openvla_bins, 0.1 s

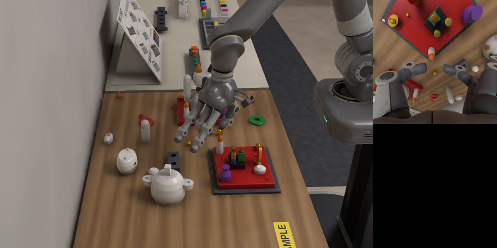R 85 21 1450, -7 84 54, -70 35 -62, 34, tips 0 -30 158, 30 124 158, 0 28 160, -30 125 157. Base. Camera 904, 0 -84 -54

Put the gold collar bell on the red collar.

122 126 133 126 156 146 57 128 128 128 128 128 128 128 128 128 128 128 128 128 128 128
